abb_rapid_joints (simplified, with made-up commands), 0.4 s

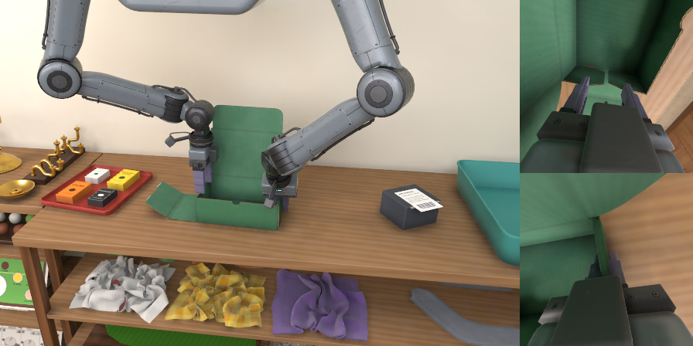R joints -16 31 -66 89 38 -39 40, 187 -172 890, 45 -2 -89, 2 -100 4, 14. L joints -5 24 -60 99 -27 -73 -1, 166 57 946, 0 0 -100, -100 -1 0, 61. Torso joints 757. Base. Camera -966 -308 1544, 89 16 -43, 18 -98 1
T_ROB_R: MoveAbsJ [-16.5,31.5,-65.6,89.4,37.6,-38.7,39.6], v10, fine, tool0;
T_ROB_R: g_MoveTo 13.9;
T_ROB_L: MoveAbsJ [-4.8,24.5,-59.8,98.8,-26.8,-73.1,-1.1], v10, fine, tool0;
T_ROB_L: g_MoveTo 61.1;
Set_torso [757.2];
Set_base [0.0,0.0,0.0];

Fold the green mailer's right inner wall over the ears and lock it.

T_ROB_R: MoveAbsJ [-14.5,28.2,-68.1,84.3,42.9,-40.5,36.1], v60, fine, tool0;
T_ROB_R: g_MoveTo 28.6;
T_ROB_L: MoveAbsJ [-4.7,24.5,-59.8,97.8,-26.8,-72.4,-1.3], v20, fine, tool0;
T_ROB_L: g_MoveTo 62.3;
Set_torso [754.6];
Set_base [-0.2,0.2,0.0];
